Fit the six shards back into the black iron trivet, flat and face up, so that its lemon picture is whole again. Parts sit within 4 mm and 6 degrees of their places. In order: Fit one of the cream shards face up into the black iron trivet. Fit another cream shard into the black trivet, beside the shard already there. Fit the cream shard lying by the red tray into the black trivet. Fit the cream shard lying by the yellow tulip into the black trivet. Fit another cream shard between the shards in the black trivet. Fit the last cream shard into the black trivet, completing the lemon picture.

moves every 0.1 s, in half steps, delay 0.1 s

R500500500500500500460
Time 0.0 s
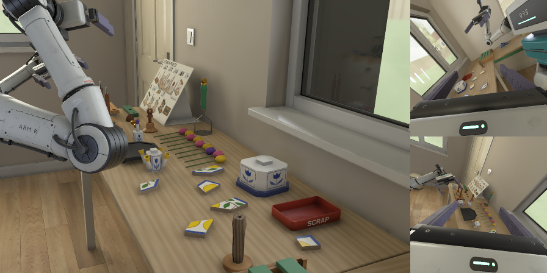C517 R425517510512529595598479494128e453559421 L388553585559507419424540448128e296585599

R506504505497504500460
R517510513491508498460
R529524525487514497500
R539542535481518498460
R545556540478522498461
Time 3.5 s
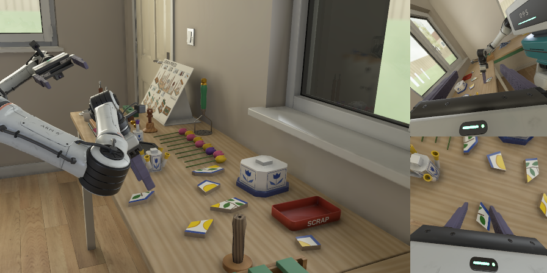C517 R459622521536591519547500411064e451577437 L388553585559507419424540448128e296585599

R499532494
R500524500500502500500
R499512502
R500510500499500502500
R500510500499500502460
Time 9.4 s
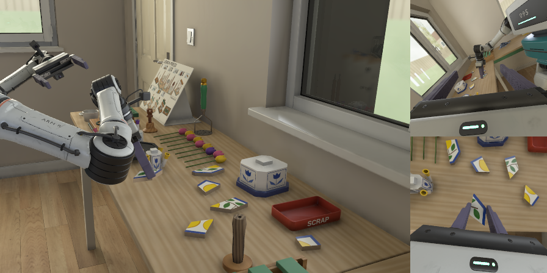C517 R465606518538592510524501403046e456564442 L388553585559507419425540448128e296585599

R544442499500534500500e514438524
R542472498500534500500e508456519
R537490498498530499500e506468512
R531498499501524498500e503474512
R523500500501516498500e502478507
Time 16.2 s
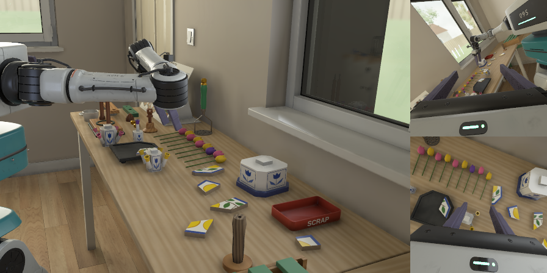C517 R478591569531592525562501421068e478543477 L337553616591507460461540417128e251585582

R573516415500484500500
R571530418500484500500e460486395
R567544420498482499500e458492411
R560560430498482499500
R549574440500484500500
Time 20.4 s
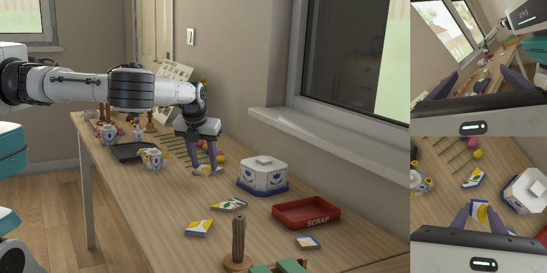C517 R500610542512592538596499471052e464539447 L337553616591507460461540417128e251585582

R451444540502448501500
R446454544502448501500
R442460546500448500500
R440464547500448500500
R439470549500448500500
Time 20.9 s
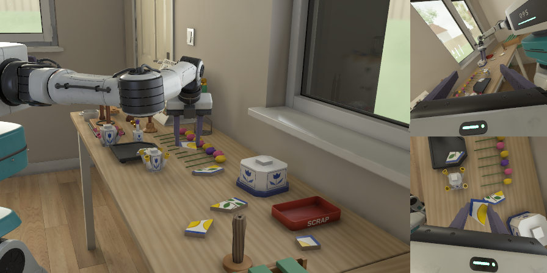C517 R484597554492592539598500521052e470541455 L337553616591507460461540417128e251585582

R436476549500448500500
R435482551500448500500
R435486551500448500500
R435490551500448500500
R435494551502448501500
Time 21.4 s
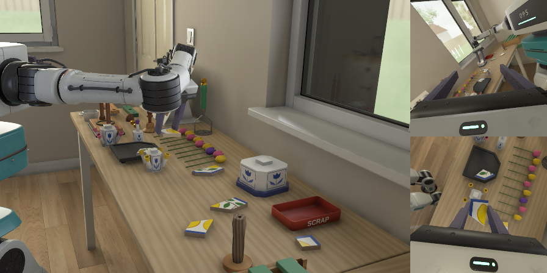C517 R466593568474592530575499566052e477543474 L337553616591507460461540417128e251585582

R434498552502448501500
R434506552500450500500e511504590
R435512551500450500500e506502591
R436516549500448500500e497506592
R436524549500448500500e490510594
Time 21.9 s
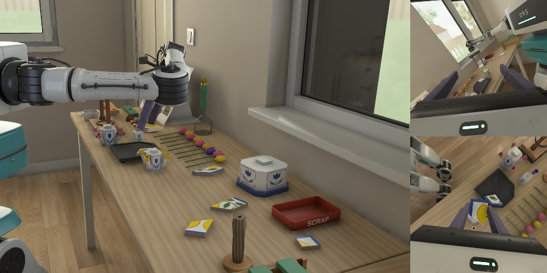C517 R448595582462592513534500594052e479545499 L337553616591507460461540417128e251585582

R440532547500450500500e484508592
R444542543503450500500e478512590
R451554538503448500500e473520583
R461564531501450498500e469526579
R477562520500456500500
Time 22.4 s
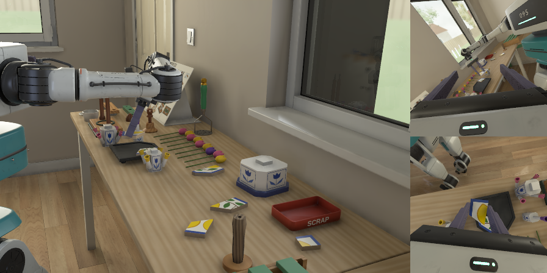C517 R433608593461592494484500599052e472550524 L337553616591507460461540417128e251585582

R487556510502464501500
R495542504503474500500
R499526502501484498500
R500510500500492500500
hold
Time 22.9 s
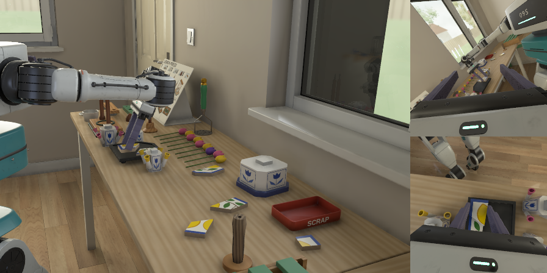C517 R432618595463592485462500593052e468554530 L337553616591507460461540417128e251585582

hold
R502504501
R503510502
R502514501
R500512500
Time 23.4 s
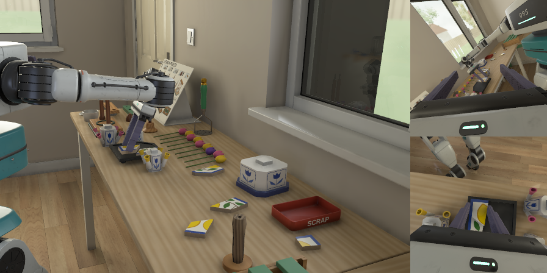C517 R432620595463592485463499593052e468554531 L337553616591507460461540417128e251585582

R500512500
R500512500
R498510499
R500508497500500500510
R501504498500500500509
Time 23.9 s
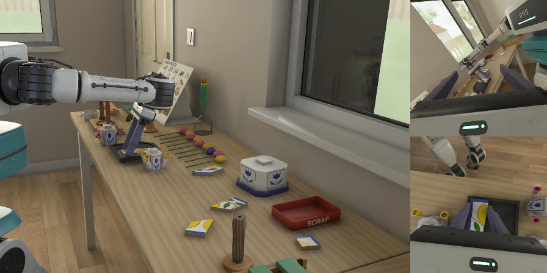C517 R432623595463592485463499593052e468556531 L337553616591507460461540417128e251585582

hold
R501500498
hold
hold
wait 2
R501482498
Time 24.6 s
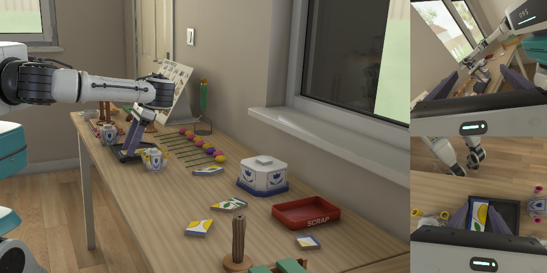C517 R432623595463592485463499593061e468556530 L337553616591507460461540417128e251585582

R505462494500502500500
R516444482500512500500
R532438469500522500500
R547436453499536502500
R561442438499548502500
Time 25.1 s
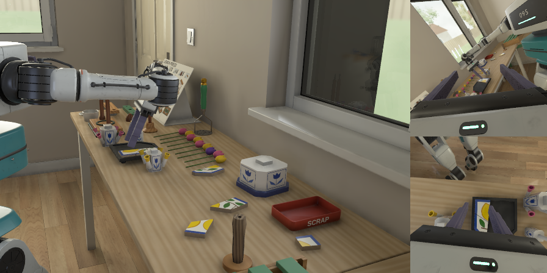C517 R437610590461592491474499597061e474550519 L337553616591507460461540417128e251585582

R568452429499550502500
R570460426499550502500
R570466426499552502500
R575472424499552502500
R575476424500550503500
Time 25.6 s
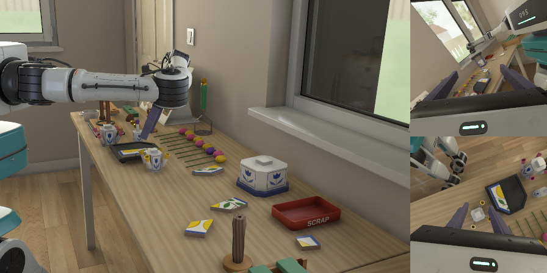C517 R456598569461591511524499597061e479545484 L337553616591507460461540417128e251585582

R576480422500550503500
R576482422499550502500
R576484422499550502500e468492407
R576488422499552502500e462498415
R576490422500552500500e460498424
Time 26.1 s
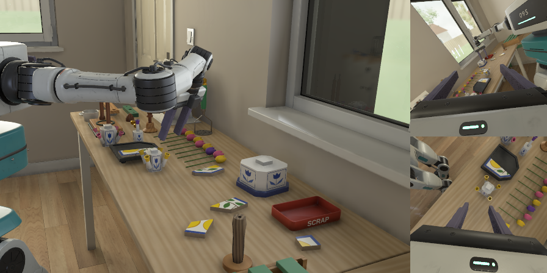C517 R478593548469590529567500574061e471541456 L337553616591507460461540417128e251585582

R576492422500550500500e459492432
R576494422500550500500e458492440
R577496421500552500500
R579498422500552500500
R577500421500550500500
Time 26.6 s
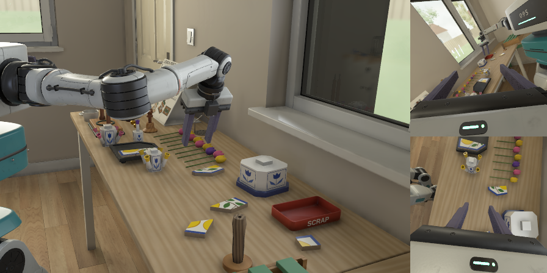C517 R499591526486590541595500532061e459539440 L337553616591507460461540417128e251585582

R576502422500550500500e469498468
R576504422500552500500e472500474
R577506423501552498500e476496479
R576510422501550498500e484498485
R577512421500550500500e486496489
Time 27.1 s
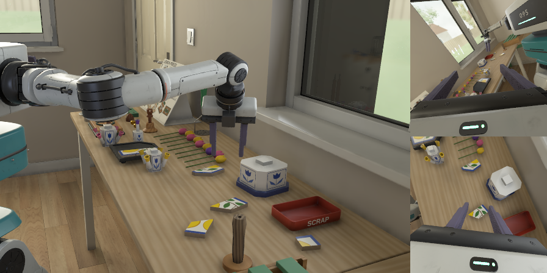C517 R520592503507589544599500483061e452538433 L337553616591507460461540417128e251585582

R579514422498552499500e494496495
R576516422500552497500
R575520424500552497500
R575524424501552498500
R575528426501552498500
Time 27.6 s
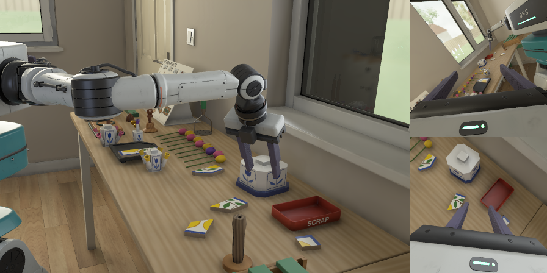C517 R542597482528589536578501438061e452538433 L337553616591507460461540417128e251585582

R573536425498552499500
R570546430498552499500
R565556436500550497500e523518523
R547562453500544497500
R531562471500538497500
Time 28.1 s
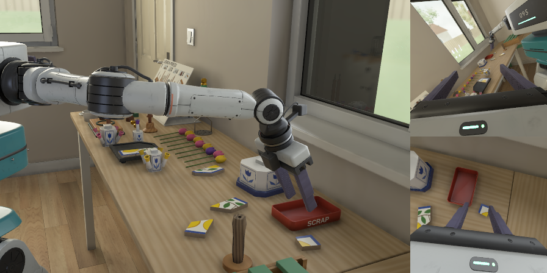C517 R560609462542589519540501408061e459540439 L337553616591507460461540417128e251585582

R515550487498526499500
R505532496498516499500
R502516501498508499500
hold
R500500500500500500500
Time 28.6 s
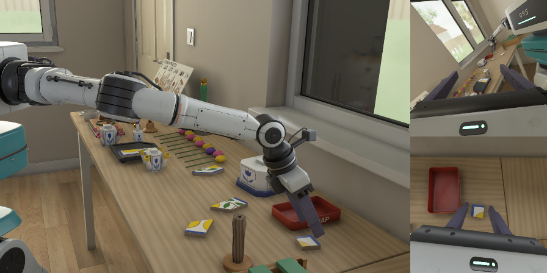C517 R563619459546588510522500402061e461541441 L337553616591507460461540417128e251585582

hold
R500502500
R500516500
R500532500
R499534502
R499528502
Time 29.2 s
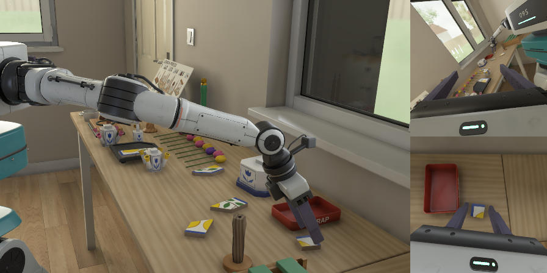C517 R563624459546588511522500402061e461543442 L337553616591507460461540417128e251585582

R500518500
R500510500
R500506500
hold
hold
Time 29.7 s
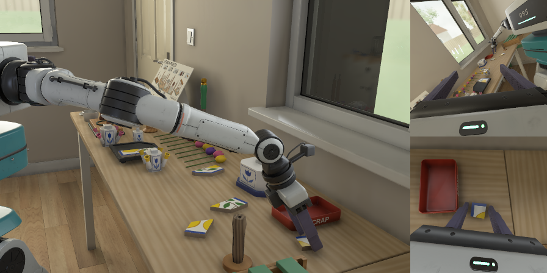C517 R563627459546588511522500403061e462544443 L337553616591507460461540417128e251585582

R500498500500500500460
R500500500500500500460
R498500499500500500460
R500500500
hold
R500500500500500500460
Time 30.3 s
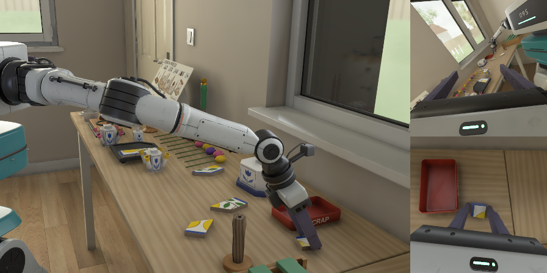C517 R563627459546588511522500403042e462544443 L337553616591507460461540417128e251585582

R500500500500500500490
R500500500500500500490
R500500500500500500490
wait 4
R498480503
R494458508500496500500e488490486
R478442521500490500500
R464434540500486500500
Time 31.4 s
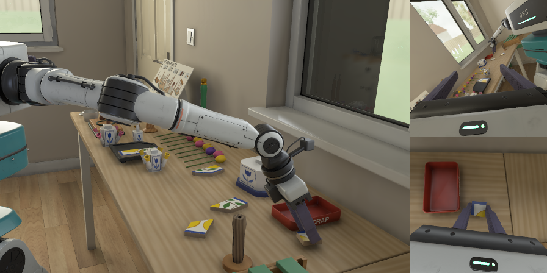C517 R562621461545588511525500403042e459541440 L337553616591507460461540417128e251585582

R445434561500480500500
R433440577502474501500
R425450584502472501500e465474473
R421460588502472501500e472486478
R420466590502474501500
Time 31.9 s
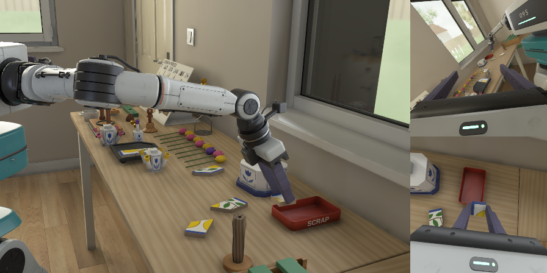C517 R545605480543588520545499411042e450532432 L337553616591507460461540417128e251585582

R420470590502474501500
R419474591502472501500
R419478594500472503500e497498498
R419480591500472503500e503500502
R419482591502472501500e506498505
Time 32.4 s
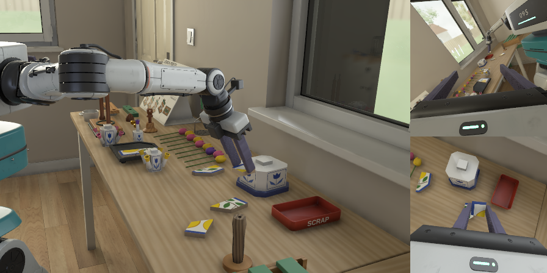C517 R523597505536588530566499425042e447528431 L337553616591507460461540417128e251585582

R418486593502472501500
R418488593502472501500
R418490593502472501500
R419490591502474501500e537512531
R419492591500474503500
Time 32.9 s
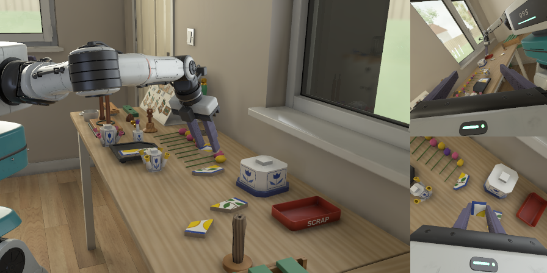C517 R500593531526588539583499445042e454528436 L337553616591507460461540417128e251585582

R418494593502472501500
R416498592502472501500
R419498591500474500500
R418500593500474500500
R418502593502472501500
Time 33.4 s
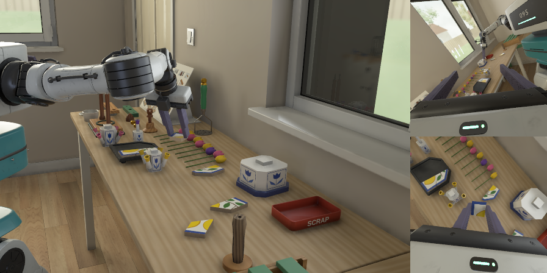C517 R477592556515589544595500468042e469534454 L337553616591507460461540417128e251585582

R419504591502472501500
R419506591502474501500
R419510591500474500500
R419512591501474498500
R417516590503474500500e506542619
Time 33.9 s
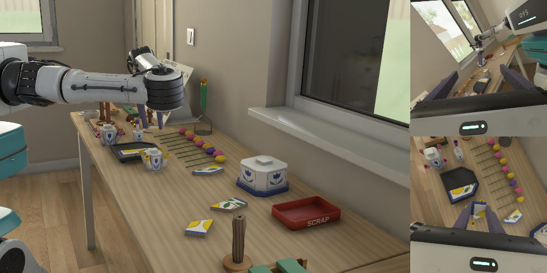C517 R454594582503589546600500493042e479548485 L337553616591507460461540417128e251585582

R417518590502472501500
R419524591502472501500
R420532590500474500500
R421540585501474498500
R429550579503474500500
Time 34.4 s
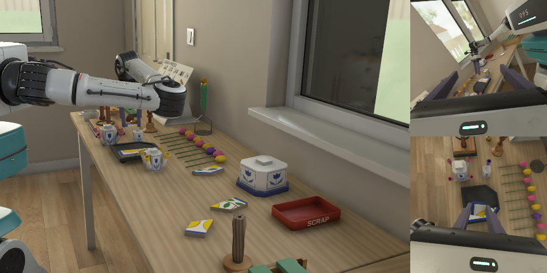C517 R431601607491589545598500519042e474558517 L337553616591507460461540417128e251585582

R445560561502476501500
R462564542502480501500
R481554521502486501500
R495538506502492501500
R502518501
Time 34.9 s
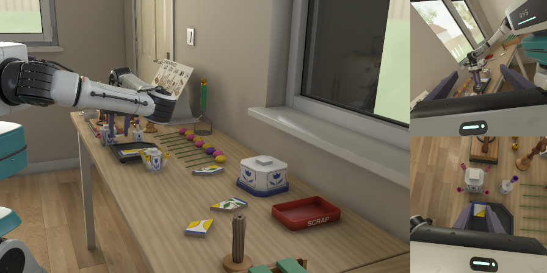C517 R420616620483589543593500537042e468566526 L337553616591507460461540417128e251585582

hold
hold
hold
hold
R502504494
R505510491500502500500
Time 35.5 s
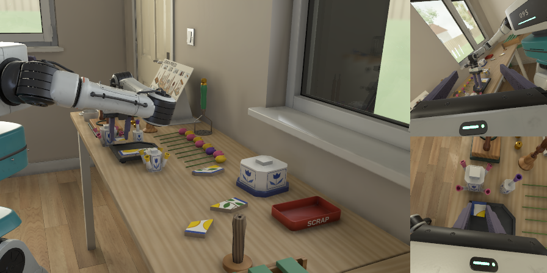C517 R420618619482588543593500537042e469566525 L337553616591507460461540417128e251585582

R502512494
R500512500
R500514500
R498514499
R498510499
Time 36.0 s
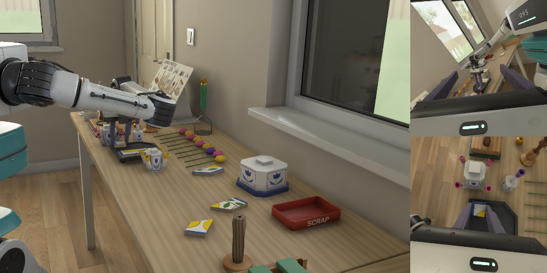C517 R420622618482588543593500537042e469567524 L337553616591507460461540417128e251585582

R499506502500500500510
R498504503500500500509
hold
hold
hold
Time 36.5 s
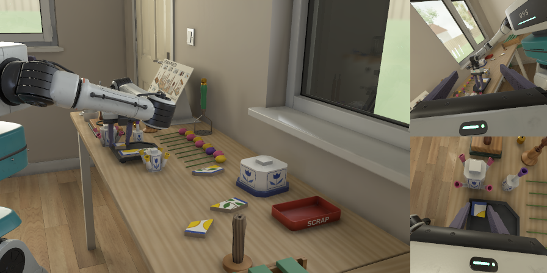C517 R420623619483588543593500537051e468568524 L337553616591507460461540417128e251585582

hold
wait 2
R500488500
R504478498500502500516
R526480492498510499500
R553488483496518499500e516478479
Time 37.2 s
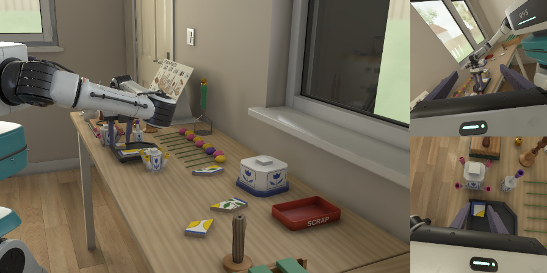C517 R422619618484589543594500533051e469566523 L337553616591507460461540417128e251585582

R585490472493530499500
R607490464491540498500
R616492458490542497500
R617496457488542499500
R612498453490544500500
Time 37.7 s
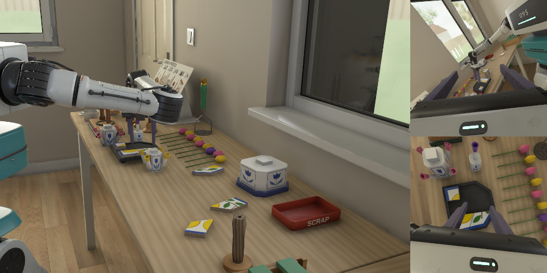C517 R451617608500592539600501498067e475560511 L337553616591507460461540417128e251585582

R609498448490544500500
R608498442492542501500
R605500440490542503500
R600502433490542503500
R596504428490542503500
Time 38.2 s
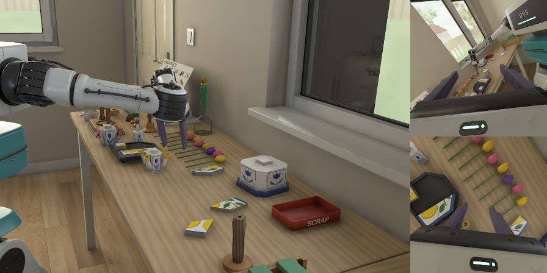C517 R480617592512595528591501458067e478555498 L337553616591507460461540417128e251585582

R596506425492544504500
R592508424492542504500
R580508430492536504500
R567508440495530504500
R546508457496522502500
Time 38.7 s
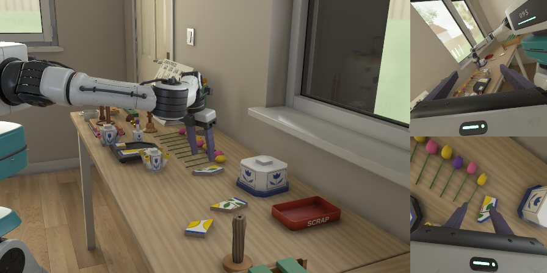C517 R504619572516597516569501428067e479551488 L337553616591507460461540417128e251585582

R529506472496514502500
R513504487
R502500497500502500500
hold
hold
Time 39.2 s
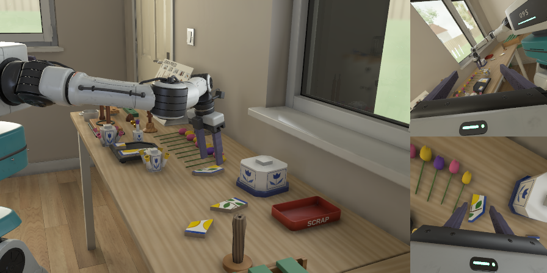C517 R508620568516598514564500424067e479551486 L337553616591507460461540417128e251585582

R502518501
R502534501
R502536501
R500528500
R499518502
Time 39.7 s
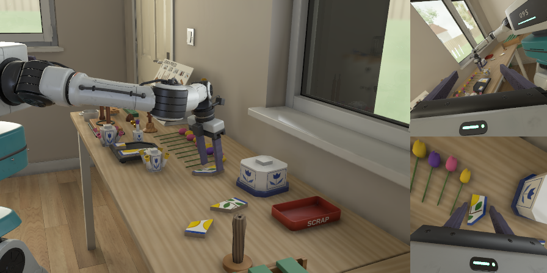C517 R508627569516598513564500424067e479552487 L337553616591507460461540417128e251585582

R500510500
R500506500
hold
hold
R500500500500500500460
R500500500500500500460
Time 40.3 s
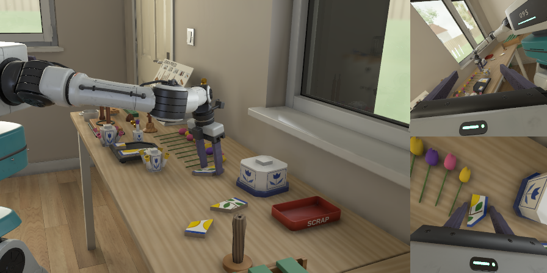C517 R508628569516598514564500424067e479553487 L337553616591507460461540417128e251585582

R500500500500500500460
R500498500500500500460
R500498500500500500490
R500500500500500500490
R500500500500500500490
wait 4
R498484503500498500500
R495466506500492500500
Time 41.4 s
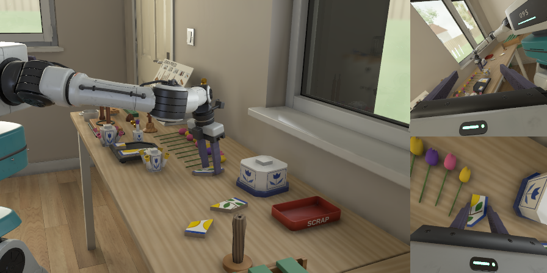C517 R508628569516598513565500424050e479553487 L337553616591507460461540417128e251585582

R488452516500482500500
R476446527500470500500
R465462541500456500500
R459482549500446500500e501500531
R458492551500444500500
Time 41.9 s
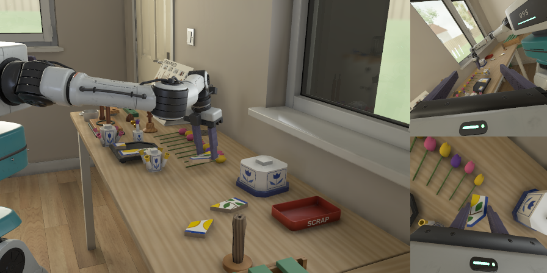C517 R501617576511598517584500445050e479552492 L337553616591507460461540417128e251585582

R458492551500444500500
R455494548500442500500
R455494548502442501500
R453496547502444501500
R453498547500444500500
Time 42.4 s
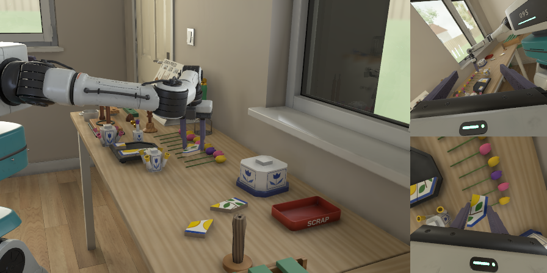C517 R489615590500598521600500498050e478555503 L337553616591507460461540417128e251585582

R453496544500442500500
R451496543500442500500
R451498540501444498500
R449500539501444498500
R446500537500442500500
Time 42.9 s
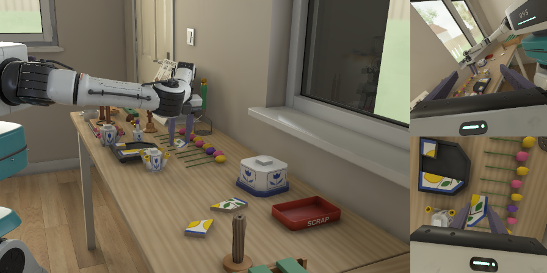C517 R476615602490598518586500550050e474557517 L337553616591507460461540417128e251585582

R446500537500442500500
R446502534500444500500
R444502533500444500500
R443502531500442500500
R442504529500442500500
